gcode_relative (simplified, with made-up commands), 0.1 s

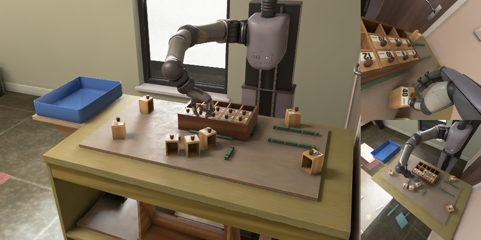R 568 -111 138, -2 1 -100, -34 94 1, 21, tips 12 23 104, 20 56 105, 5 56 105, -8 33 55. Base. Camera 1660 297 721, -81 -37 -46, -40 92 -3

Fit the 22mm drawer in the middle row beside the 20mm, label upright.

G91 G1 X13.4 Y0.2 Z-0.8 A-0.6 B-0.2 C-6.4 S21.0
